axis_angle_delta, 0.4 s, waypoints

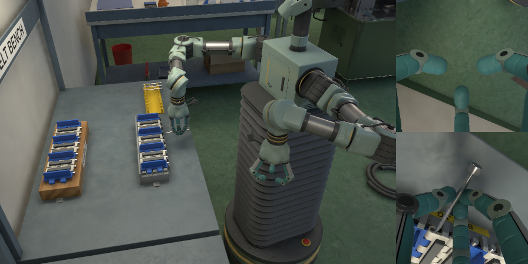R 498 -98 63, 0 0 -100, 17 99 0, 3, tips 0 -16 146, 5 1 148, -7 2 148. L 361 420 192, 0 0 -100, -58 -81 0, 36, tips 0 26 132, 23 -13 132, -22 -13 132. Base. Camera 847 1095 942, -28 -77 -58, -94 35 -1

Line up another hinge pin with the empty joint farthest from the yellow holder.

right position: 0.1 0.1 -0.8; rotation: 0.75 -0.65 0.12 0.4; gripper: 0.0; thumb: 0.0 0.4 -0.2; index: -0.9 -0.4 -0.5; middle: 1.0 -0.4 -0.5
left position: 0.0 -0.1 0.0; rotation: 0.97 -0.16 -0.17 0.1; gripper: 3.6; thumb: 0.0 0.1 0.0; index: 0.0 0.0 0.0; middle: 0.0 0.0 0.0
base: 0.0 0.0 0.0
